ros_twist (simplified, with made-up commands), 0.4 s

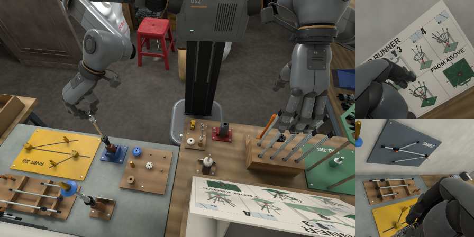R 549 -381 300, -1 -5 -100, 53 -85 4, 6, tips 17 34 123, 24 56 124, 6 57 125, -13 42 56. L 590 142 429, 0 0 -100, -100 0 0, 96, tips 17 13 122, 29 -106 123, 6 -107 125, -18 -107 121. Base. Camera 887 -69 778, -58 -6 -82, -8 100 -1

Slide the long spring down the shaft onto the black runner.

right_twist: {linear: {x: 0.000, y: 0.002, z: -0.020}, angular: {x: 0.00, y: 0.00, z: 0.00}}
right_gripper: {position: 0.000}
right_thumb: {thumb_x: 0.000, thumb_y: 0.000, thumb_z: 0.000}
right_index: {index_x: 0.000, index_y: 0.000, index_z: 0.000}
right_middle: {middle_x: 0.000, middle_y: 0.000, middle_z: 0.000}
right_ring: {ring_x: 0.000, ring_y: 0.000, ring_z: 0.000}
left_twist: {linear: {x: 0.000, y: 0.000, z: 0.000}, angular: {x: 0.00, y: 0.00, z: 0.00}}
left_gripper: {position: 0.096}
left_thumb: {thumb_x: 0.000, thumb_y: 0.000, thumb_z: 0.000}
left_index: {index_x: 0.000, index_y: 0.000, index_z: 0.000}
left_middle: {middle_x: 0.000, middle_y: 0.000, middle_z: 0.000}
left_ring: {ring_x: 0.000, ring_y: 0.000, ring_z: 0.000}
cmd_vel: {linear: {x: 0.000, y: 0.000}, angular: {z: 0.000}}
